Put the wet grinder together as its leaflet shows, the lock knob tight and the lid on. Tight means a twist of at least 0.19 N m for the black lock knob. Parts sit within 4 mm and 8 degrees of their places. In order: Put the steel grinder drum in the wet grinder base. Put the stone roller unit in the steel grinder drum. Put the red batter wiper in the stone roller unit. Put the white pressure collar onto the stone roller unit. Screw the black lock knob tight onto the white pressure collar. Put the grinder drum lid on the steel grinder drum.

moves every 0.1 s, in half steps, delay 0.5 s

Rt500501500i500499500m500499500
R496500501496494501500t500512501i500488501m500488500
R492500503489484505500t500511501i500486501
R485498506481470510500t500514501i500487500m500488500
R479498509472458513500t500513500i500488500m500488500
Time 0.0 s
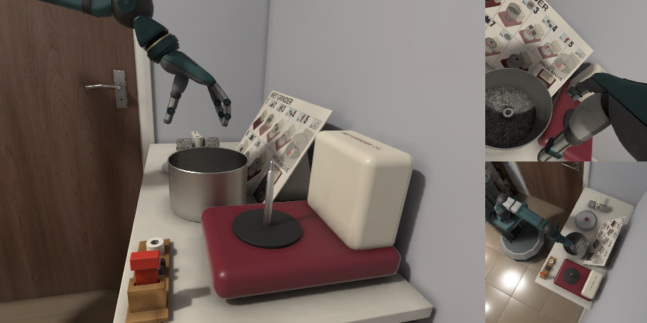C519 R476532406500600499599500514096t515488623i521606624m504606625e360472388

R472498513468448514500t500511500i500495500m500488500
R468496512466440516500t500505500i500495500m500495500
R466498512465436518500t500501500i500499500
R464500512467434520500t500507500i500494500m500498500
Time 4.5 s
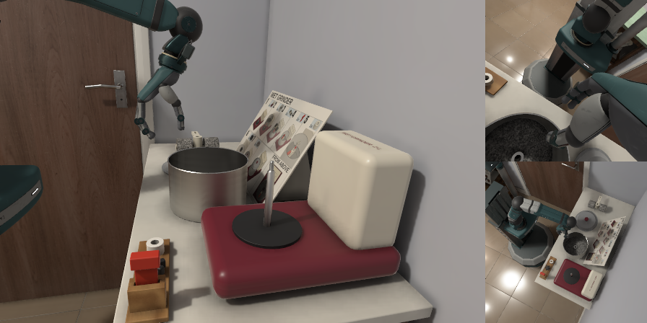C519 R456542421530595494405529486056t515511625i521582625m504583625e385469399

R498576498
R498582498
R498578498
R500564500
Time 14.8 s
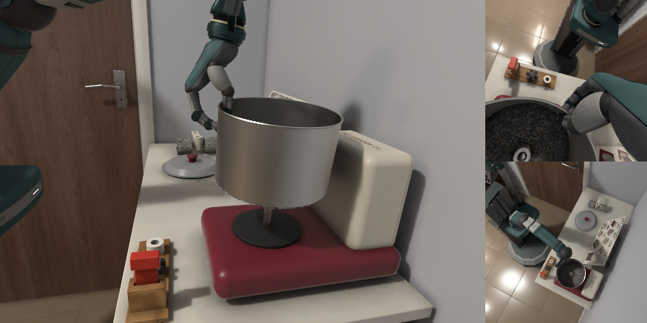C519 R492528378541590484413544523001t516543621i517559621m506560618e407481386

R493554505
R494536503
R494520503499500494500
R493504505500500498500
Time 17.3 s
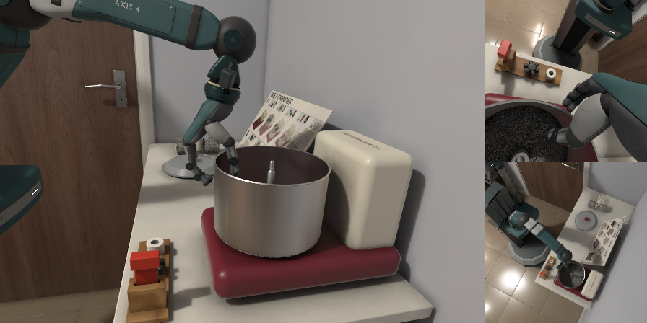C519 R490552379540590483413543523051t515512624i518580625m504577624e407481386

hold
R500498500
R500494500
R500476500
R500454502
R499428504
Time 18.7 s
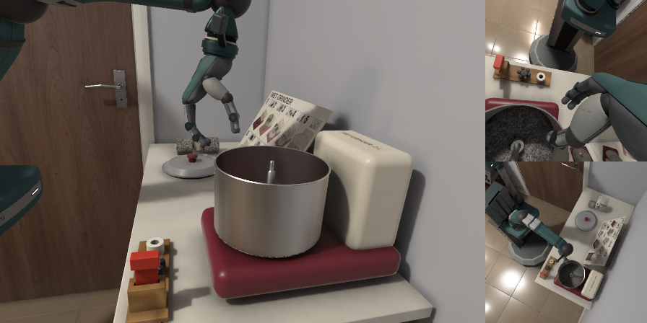C519 R488531390543586472421550535054t515512624i521581626m504581625e401476391

R475496628517564480500
R475496628522564483500
R475496630526564485500
R473496628530564488500
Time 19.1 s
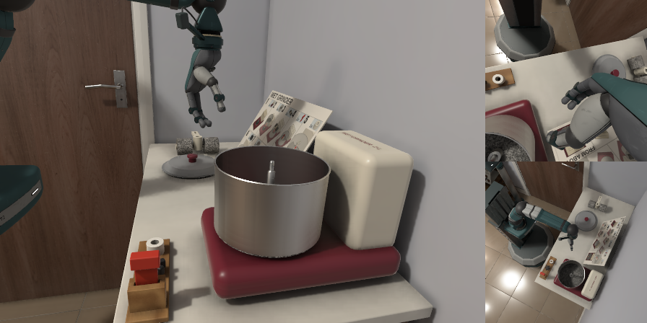C519 R482530416540579454454561564054t515512624i521581626m504581625e392472399

R473502628531560492500
R473512628533552494500
R473522628533544496500
R472528625530538500500
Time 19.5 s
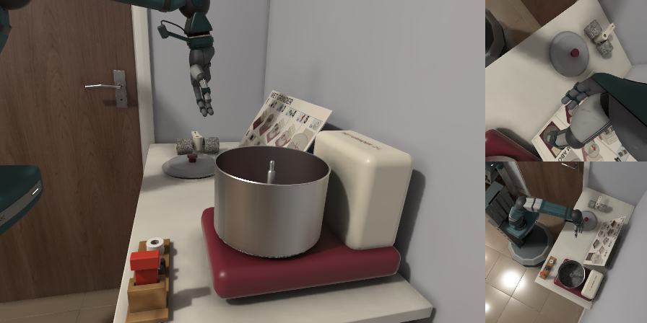C519 R477529443527582449498553585054t515512624i521581626m504581625e388471405

R472532623528534502500
R472536621530532504500
R472538619529532506500
R472538619529530508500
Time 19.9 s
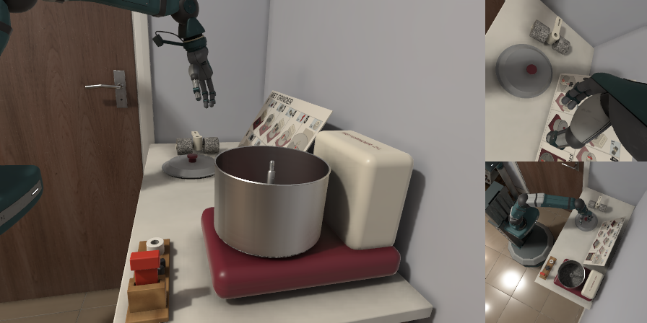C519 R471531470512592462535532588054t515512624i521581626m504581625e387472411

R472538619531530508500
R473540617531530510500
R475540618533530512500
R475540618532530514500
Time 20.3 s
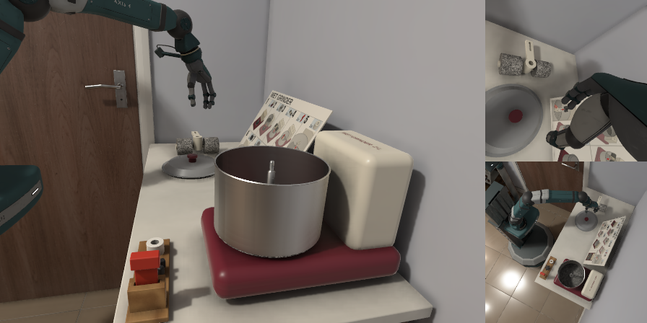C519 R466538496501598480555516582054t515512624i521581626m504581625e388476420

R475542614532530514500
R478554592526524514500
R486564565519516510500
R494558533511508506500
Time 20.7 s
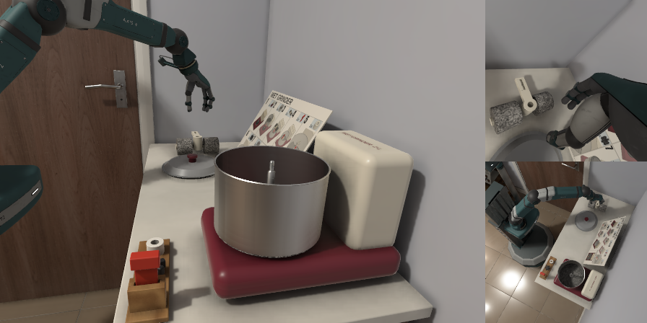C519 R460546522491600502572505569054t515512624i521581626m504581625e390483430

R496546512
R498526502
hold
hold
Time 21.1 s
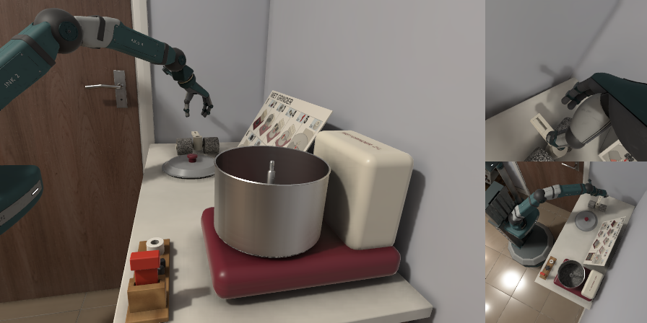C519 R456557543484596523583501556054t515512624i521581626m504581625e392492440

hold
hold
R500516500
R500532498
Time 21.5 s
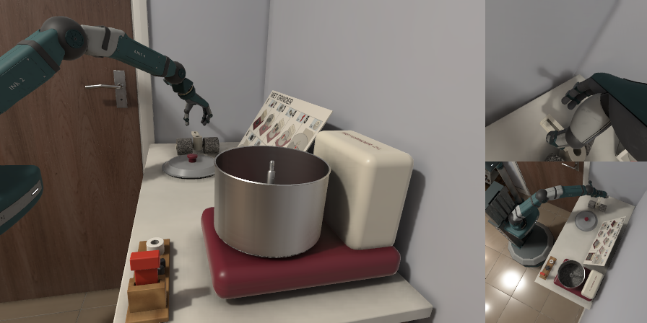C519 R455563544484595525583500555054t515512624i521581626m504581625e392494442

R500542498
R500540498502502500500
R500534500
R500526500500500500500
R500514500
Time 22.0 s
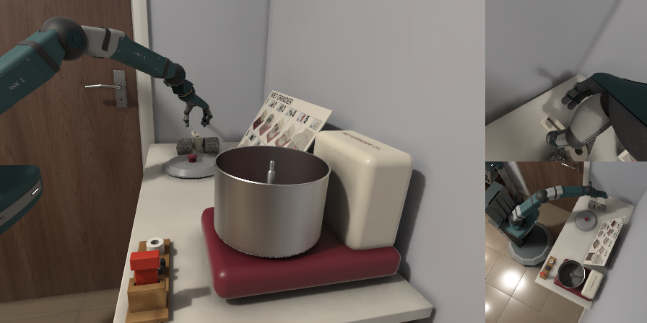C519 R455567544484596525583500555054t515512624i521581626m504581625e393495442

hold
hold
Rt501509501i500493500
Rt501514502i501493502
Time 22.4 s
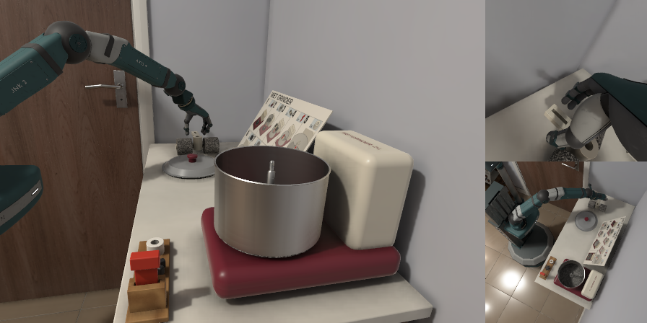C519 R455574544484595525584500555054t515512624i521581626m504581625e393497444

Rt502522498i501485498
Rt503523496i501485497
Rt503524494i500486497
Rt502523494i499486496
R502498500t501523494
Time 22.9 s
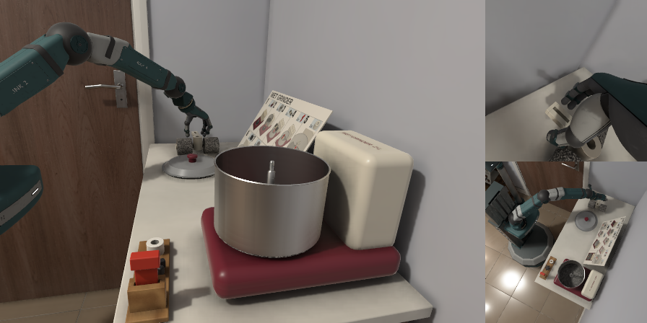C519 R455575544484595525584500555045t516519625i521576626m504581625e394497444

Rt499523493
Rt498524492
hold
hold
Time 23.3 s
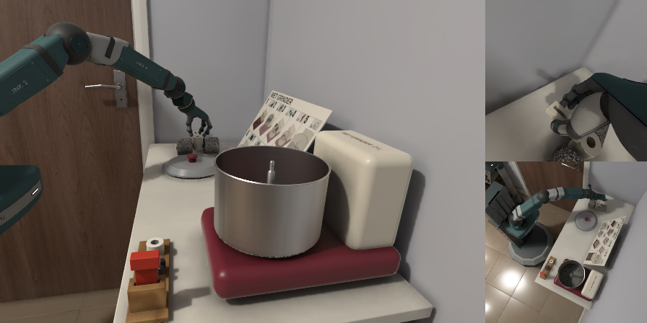C519 R455575544483595525584500555028t518532625i523568625m504581625e394497444

R492500517500496498500
R481500534498492498500
R470498547496488498500
R464496548497486496500
R458496545497484496500
R457496539495482493500
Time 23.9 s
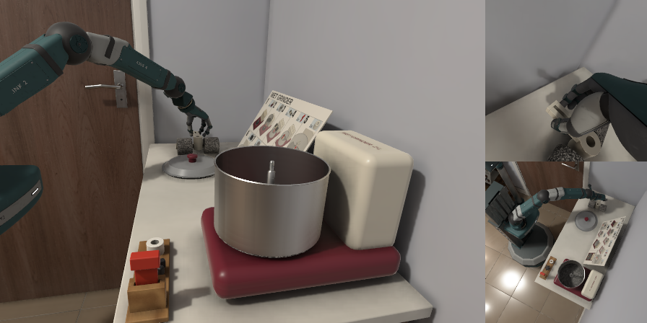C519 R454575545483595525583500555027t517532625i522569625m504581625e394497444

R456498531495482493500
R459496523495482493500
R462496515495482493500
R465496508493482491500
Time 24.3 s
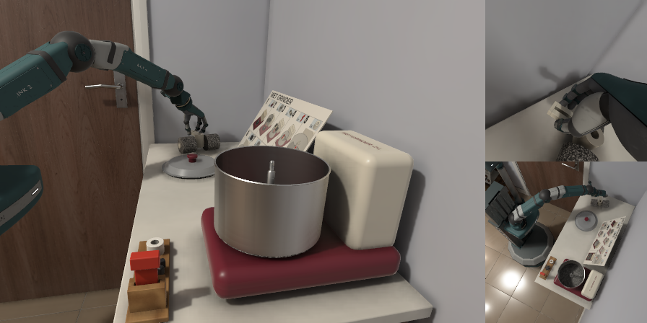C519 R448575554483596520578500563024t511536624i523569625m504581625e392502449

R468498500493482491500
R468496496493482491500
R471496492493484491500
R473496490495484491500
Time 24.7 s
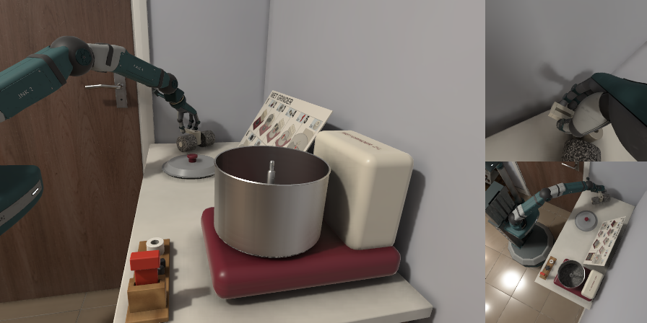C519 R440575559486598514568500573023t509537624i523569625m504581625e389504452

R474498486495484491500
R476496483493482491500
R478496481493482491500
R482498480493484491500
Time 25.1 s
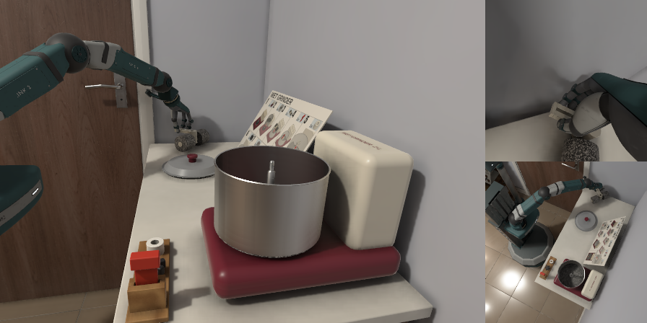C519 R434575558491599507558500581022t509538623i523569625m504581625e386501452

R485498478495484489500
R485498478495484489500
R487498476495484489500
R489498474495484489500
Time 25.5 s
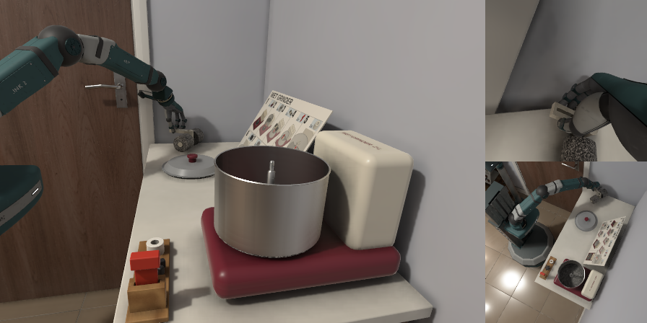C519 R429574555497600502547500588021t509539623i524569625m504581625e384497450

R491498473493484489500
R491498473495484489500
R493500473495484489500
R496498471496484487500
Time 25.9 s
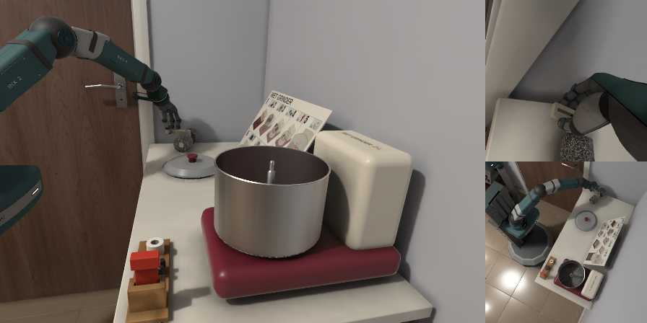C519 R426574550505600499536499593021t509540623i524569625m504581625e382493447

R498498471496484487500
R500500472498486488500
R502500472498486488500
R504500470498486488500
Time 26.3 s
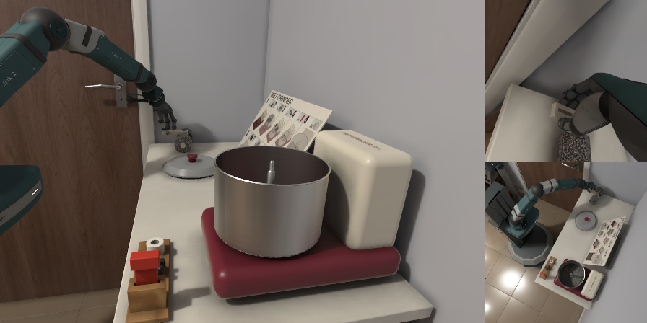C519 R425574545514599497524499597020t509540623i524570625m504581625e380488443

R506498471498486488500
R508500469498486486500
R511500465498488486500
R513500461498490488500
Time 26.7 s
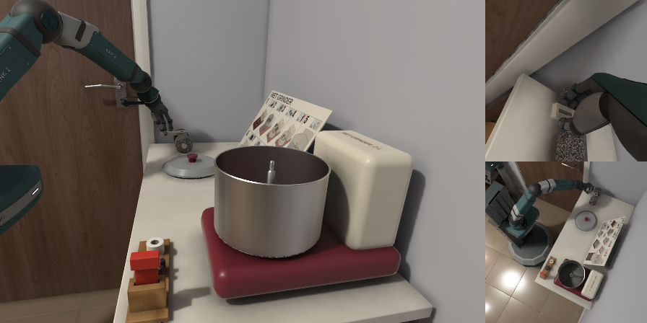C519 R424574540524597498513499599021t509540623i524570625m504581626e378484439

R519498462499496492500
R521500464
R515500476t507518494
R510502487500502500500t507519493
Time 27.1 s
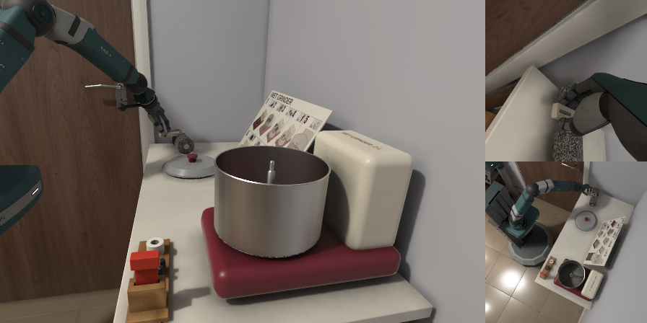C519 R424574534534594500502499600021t508540623i524570625m504582626e377481435

R509500495t506519493
hold
Rt503494501i500505500m500509500
Rt503485502i501515501m501514500
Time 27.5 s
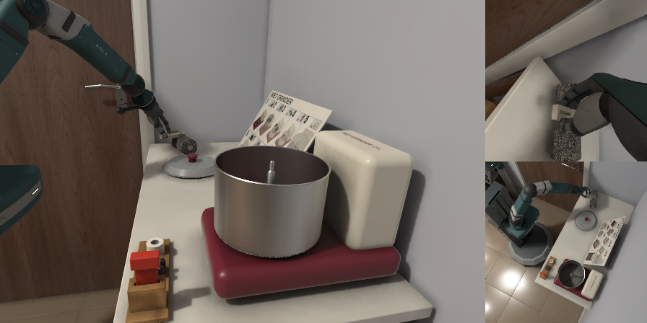C519 R427574528538593500500500600020t507541622i524569625m505583626e376478432

Rt501476504i500515501m501515500
Rt499477503i500515501m500506500
Rt498476501i499515499m499499500
Rt498475499i498511499
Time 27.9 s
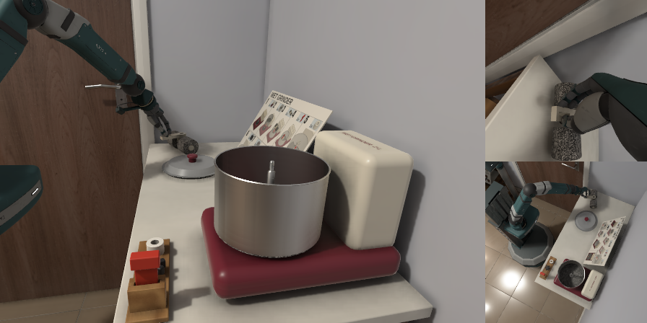C519 R427574528538593500501500600015t507546621i524568625m505584626e377478432

Rt499481499i498506499m499497499
Ri499501500m499497499
Rt500497500m499497499
Rm499500500
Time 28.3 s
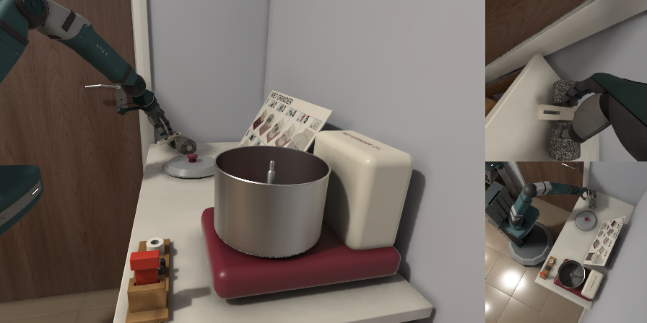C519 R428574528538593500501500600057t508520624i524588626m505595626e377478432

Rm500501500
Rm501502501
Ri499499500
R500498500t509506501i499494500m500495501
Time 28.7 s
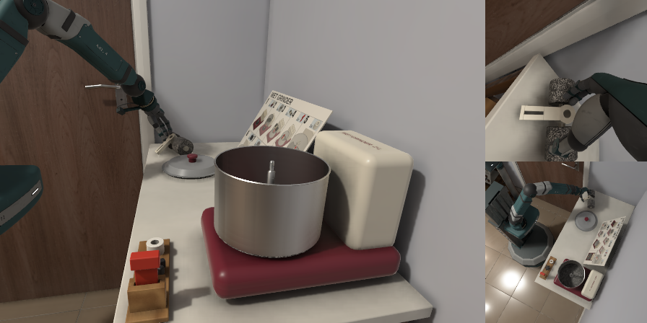C519 R428574528538593500501500600076t506502623i522593625m503591625e377478432

R500484500t509510501i499488500m500490500
R502466500t507506501i499497500m500497500
R508454503501506504500t503517499i499491500m500494499
R515454508503514510500t501502500i500497500m500497500
R524472515506524517500t500505500i500494500m500495500
R530490520507530521500t500495500i501500500m500499500
R534500520507532521500t500497500
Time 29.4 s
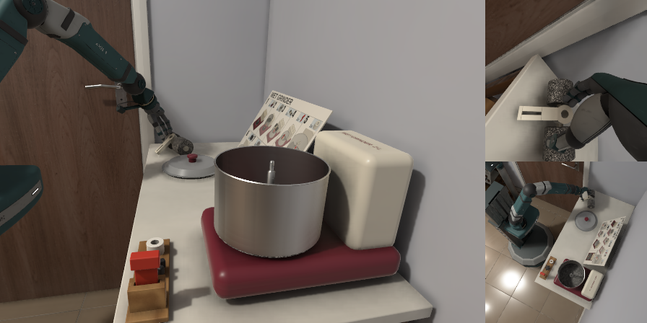C519 R428570528538593500501500600060t515509625i521585626m504585625e376477430

R534500520509532521500i500501500
R534500519509532521500
R532500518509530521500
R530500518510528519500
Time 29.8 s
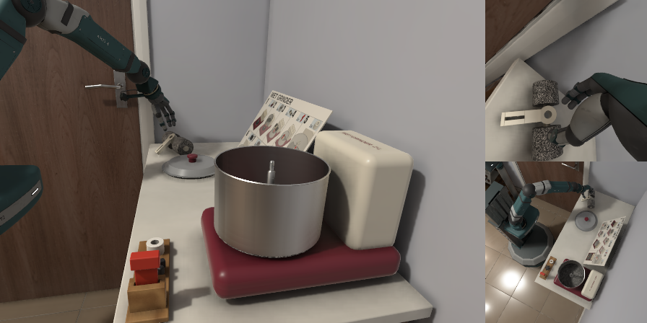C519 R432564531526596498517497598051t515515625i521580626m504581625e378478431

R528500514508526517500
R523502511506520513500
R515500508505514509500
R508500503
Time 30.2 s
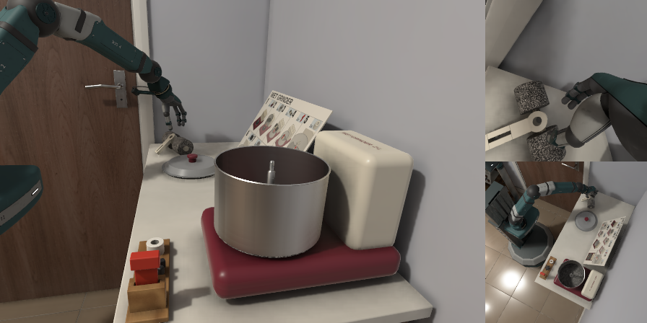C519 R438565535510600500541496591054t515512624i521581626m504582625e383483435

hold
hold
hold
R495498495507498495500
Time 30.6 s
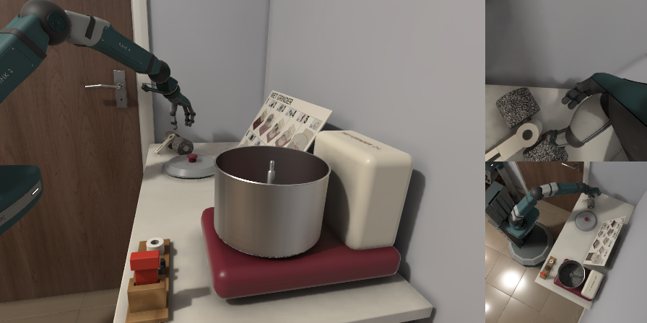C519 R443565538500600504555497583054t515512624i521581626m504582625e386486438

R487498488513498490500
R478496481518496486500
R475498479523494481500
R471502476527494477500
R469506474529494478500
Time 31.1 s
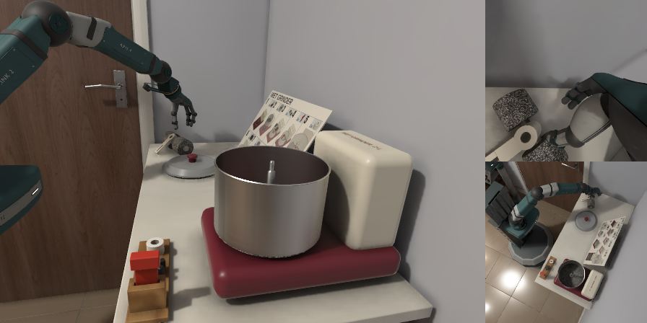C519 R443565538500600505556496583054t515512624i521581626m504582625e385486437

R469512474527494477500
R471516476527494477500
R473520478527494477500
R474520481525496481500
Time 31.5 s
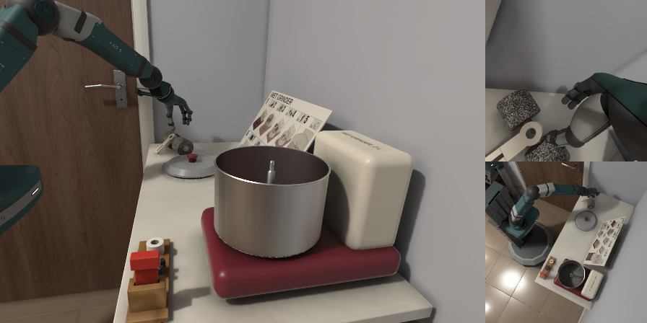C519 R439564535512597520551476583054t515512624i521581626m504582625e380478430

R480516485518496484500
R487510490511498489500
R493506495507498495500
R498502500502500498500
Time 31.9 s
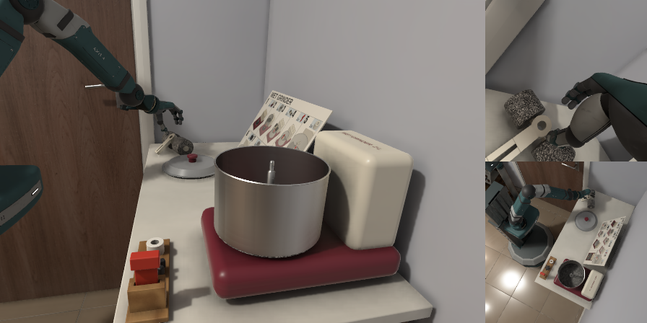C519 R433566530527587541541451577054t515512624i521581626m504582625e377476428

R500502500
hold
hold
hold
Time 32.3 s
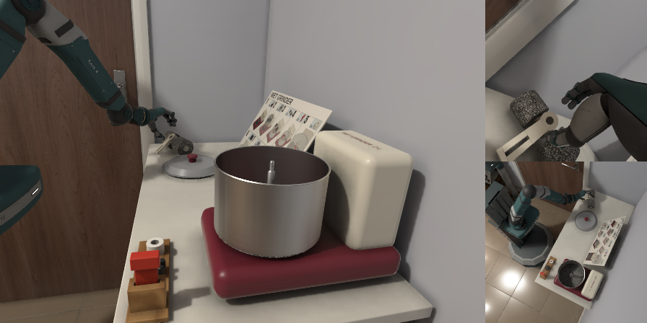C519 R430569527535578552533438571054t515512624i521581626m504582625e378477429

R507510505m500499500
R515522512
R520532517500502500500
R522534519t500501500
R520530519
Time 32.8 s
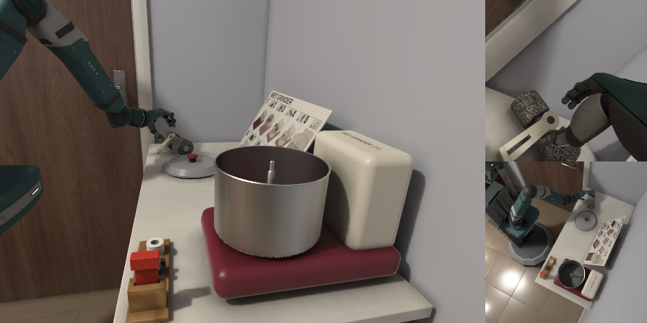C519 R429569527535578552533438571054t515512624i521581626m504582625e378477429

R514526516
R511518511
R509514509
R505508505500500500500t499500500
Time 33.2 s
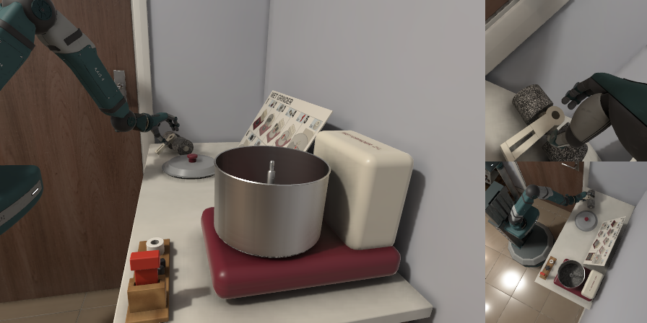C519 R433575531535578551534438571054t515512625i521581626m504581625e381482435

hold
hold
R500500500
hold
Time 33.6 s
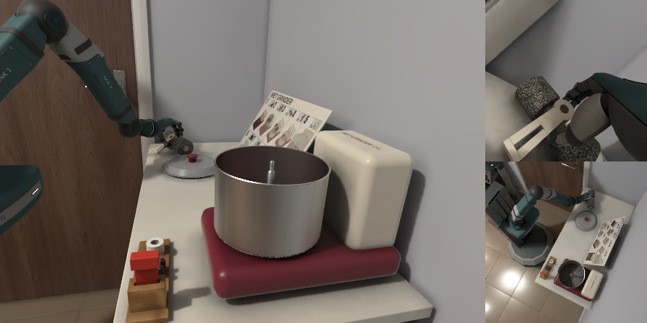C519 R436580533536578551534438571053t516513625i521581626m504581625e384486438

Rt499512500i500488500m500488500
hold
Rt499512500i500487500m500488500
Rt499511500i500488500m500488500
Rt499511499i500499499m500495500
Rt499506499m500495500
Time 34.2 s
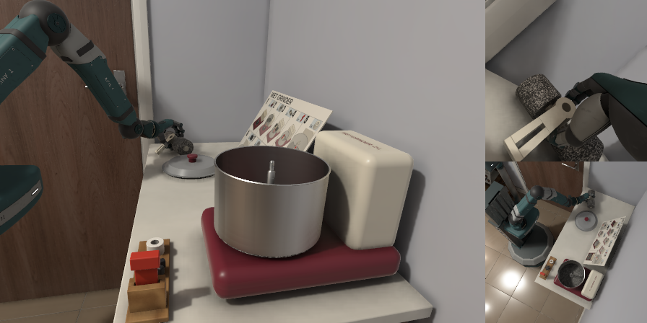C519 R436580534536578551534438571049t516514625i521579626m504578625e384486439

Rt500508498i500489498m500498499
Rt501517495i499480496m500494497
Rt502527491i499475493m501491496
Rt502530489i499475491m501491496
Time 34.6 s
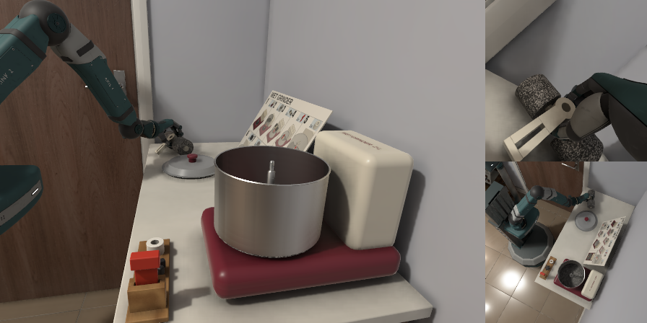C519 R436580534536578551534438571027t516525625i521570627m504564626e384486439

R500498500498500504500
R502496502495502509500
R505492505490504517500
R505490505487506523500
R507486505485508526500
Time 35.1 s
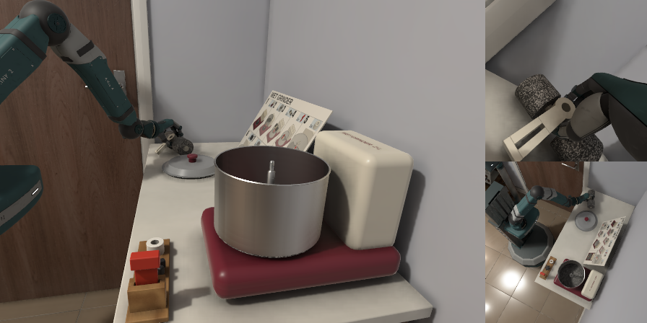C519 R436580534536578552534438571024t516526625i522568626m504563625e384486439

R509480505484508528500
R511474507484510530500
R511468507484512530500
R511464506482512530500
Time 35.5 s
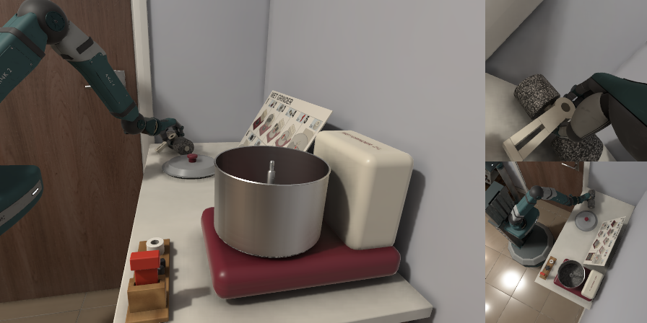C519 R437580534528584546543446573024t516526625i523568626m504562625e384485437

R511458506482514528500t505530490i497477492m500494498
R511454506485514524500
R509452505487512521500
R505456505490510517500
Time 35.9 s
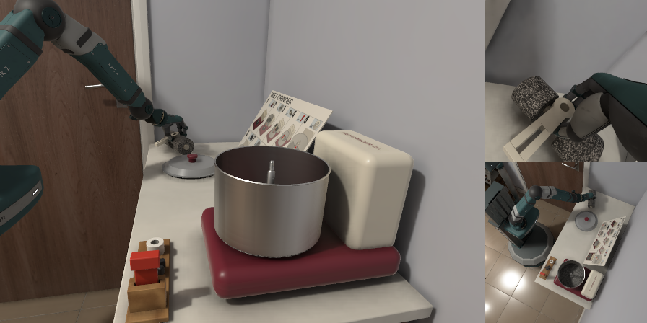C519 R439578536510594533558467574024t514526625i523567626m504562624e383483435

R504462502492508513500
R502472500495506507500
Rt506529489i498476491
R500490498500500500500
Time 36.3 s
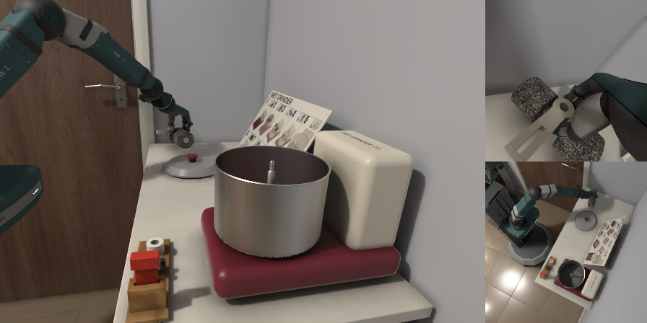C519 R441570537494598521570489571024t515526625i522568626m504562625e384484435

hold
hold
hold
hold
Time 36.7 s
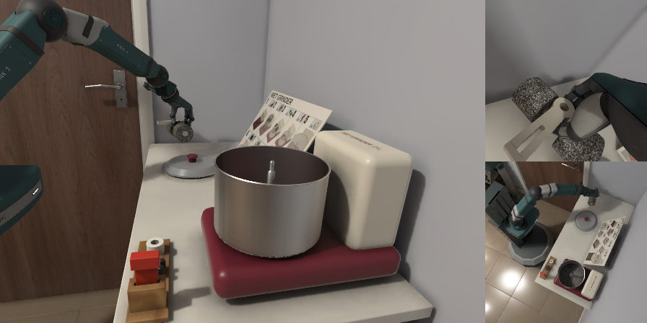C519 R441566537488598517573497568024t515526625i522568626m504562625e385484436

R496490499
hold
R496490499
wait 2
R504486484502502500500
